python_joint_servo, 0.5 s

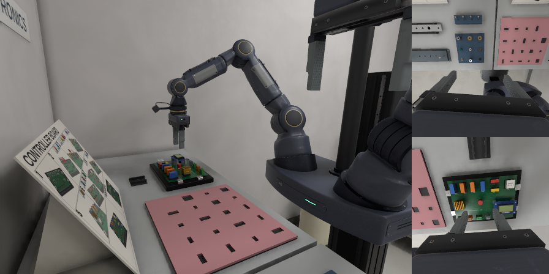R joints 16 26 8 89 -26 64 -4, 485 -336 130, 0 0 -100, 11 -99 0, 57. L joints -11 4 -4 81 -20 98 4, 392 289 358, 0 0 -100, 0 -100 0, 110. Torso joints 530. Base. Camera 686 510 347, -35 -91 -21, -94 35 1
right.servo_j([0.287, 0.459, 0.138, 1.557, -0.459, 1.112, -0.068])
right.gripper.move(0.057)
left.servo_j([-0.187, 0.065, -0.070, 1.408, -0.346, 1.703, 0.077])
left.gripper.move(0.110)
torso.move(0.530)
base.move(0.000, 0.000, 0.000)

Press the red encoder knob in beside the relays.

right.servo_j([0.282, 0.452, 0.140, 1.548, -0.456, 1.130, -0.070])
right.gripper.move(0.060)
